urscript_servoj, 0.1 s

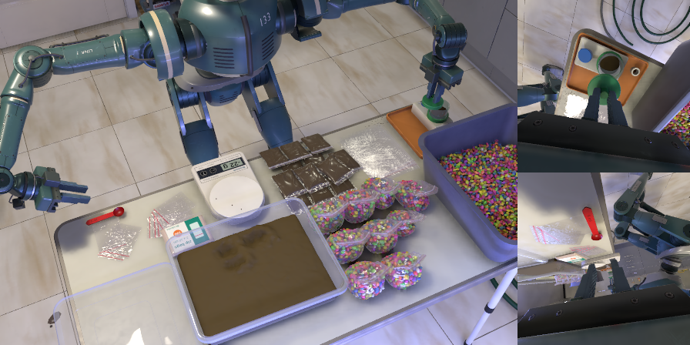R joints 7 100 -38 69 157 -95 54, 298 -521 108, 2 80 -59, -100 3 0, 27. L joints 72 88 -65 104 -89 98 -63, 371 475 136, -1 0 -100, 98 18 -1, 15. Torso joints 211. Base. Camera 1314 -442 1233, -61 24 -76, 39 92 -2
servoj([0.1243, 1.7387, -0.6604, 1.2080, 2.7427, -1.6666, 0.9413]) # right
rq_move(193) # right
servoj([1.2631, 1.5303, -1.1328, 1.8143, -1.5510, 1.7117, -1.1060]) # left
rq_move(221) # left
set_torso([0.211])
set_base([0.000, 0.000, 0.0000])

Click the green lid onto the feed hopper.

servoj([1.2440, 1.5555, -1.1361, 1.7496, -1.5609, 1.6887, -1.1948]) # left
rq_move(255) # left
